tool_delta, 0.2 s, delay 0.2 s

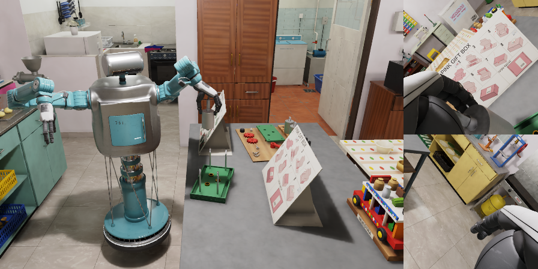R -655 572 1279, 0 100 0, 26 0 -96, 96, tips 15 -12 123, 21 106 124, 4 106 125. L 26 489 1341, -1 100 1, -100 -1 9, 47, tips 15 -15 124, 24 -77 125, 6 -78 126. Base. Camera 854, 0 41 91, 100 1 0

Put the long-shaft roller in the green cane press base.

R499499500500500500500t500500500i500500500m500500500 L505492533500500497485t502467491i499518496m500517494 B500500500
